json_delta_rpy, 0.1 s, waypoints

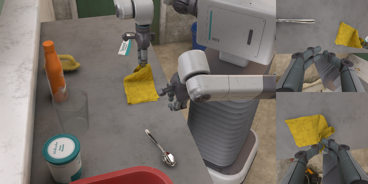R 439 -260 99, 2 1 -100, -79 -61 -2, 0, tips 0 -5 147, 12 6 147, -12 8 148. L 612 -29 126, -24 -35 -91, -52 -74 42, 4, tips 0 11 146, 12 -10 147, -12 -10 146. Camera 1332 312 843, -63 -42 -65, -55 83 -1

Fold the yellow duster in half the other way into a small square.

{"right": {"position": {"x": 18.2, "y": 17.9, "z": -5.9}, "rotation": {"roll": 0.1, "pitch": 0.0, "yaw": 1.7}, "thumb": {"thumb_x": 0.0, "thumb_y": 4.1, "thumb_z": -2.1}, "index": {"index_x": 0.0, "index_y": -2.2, "index_z": -0.8}, "middle": {"middle_x": 0.0, "middle_y": -5.2, "middle_z": -2.0}}, "left": {"position": {"x": -0.4, "y": -0.3, "z": 0.3}, "rotation": {"roll": 0.5, "pitch": -0.1, "yaw": 0.3}, "grip": 0.04, "index": {"index_x": 0.0, "index_y": 1.3, "index_z": -0.7}, "middle": {"middle_x": 0.0, "middle_y": -0.1, "middle_z": 0.0}}}
